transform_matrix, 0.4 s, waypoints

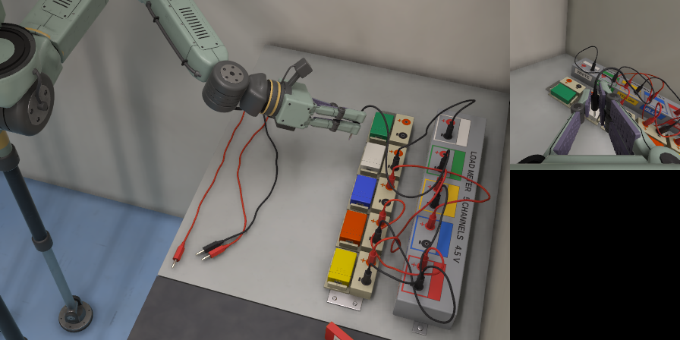R 814 44 124, 93 1 -36, 12 -96 27, 12. Base. Camera 621 -873 1084, 1 64 -77, 100 -2 -1
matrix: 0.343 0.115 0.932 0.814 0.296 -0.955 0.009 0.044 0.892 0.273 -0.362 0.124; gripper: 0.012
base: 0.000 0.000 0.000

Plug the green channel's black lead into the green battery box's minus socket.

matrix: 0.152 -0.237 0.960 0.865 0.054 -0.967 -0.247 0.103 0.987 0.090 -0.134 0.112; gripper: 0.010
